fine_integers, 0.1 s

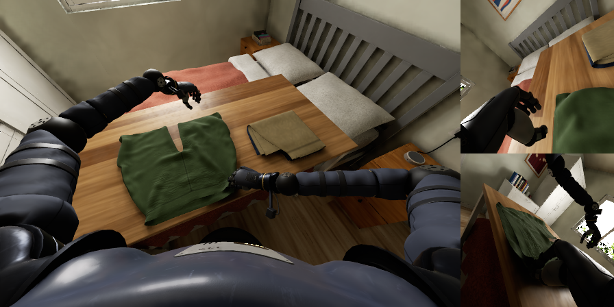R 347 0 26, 12 37 -92, 28 88 39, 0, tips 16 41 126, 22 52 126, 8 52 126, -12 47 121, -28 49 109. L 710 208 133, 12 -8 -99, -82 56 -15, 33, tips 15 -23 124, 21 -71 125, 4 -71 125, -13 -72 122, -28 -74 109. Base. Head 3 57. Camera 120 4 626, 54 3 -84, 5 -100 0
34748,-32,2581,4608,29823,6032,0,1622,4072,12565,2158,5248,12631,836,5183,12595,-1240,4687,12111,-2756,4888,10926,71008,20804,13303,-14313,27086,-2000,3341,1515,-2253,12404,2093,-7061,12531,423,-7126,12527,-1258,-7151,12161,-2787,-7376,10906,0,0,0,511,10012

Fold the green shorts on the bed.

34713,1284,2627,4095,29968,6068,0,2131,8413,10037,1864,2646,11331,475,3849,11865,-1239,4722,12155,-2728,4907,10923,70967,20946,13275,-14317,27089,-1996,3333,1509,-2264,12404,2095,-7056,12533,415,-7193,12527,-1266,-7091,12148,-2781,-7382,10903,-2,0,-322,511,10006
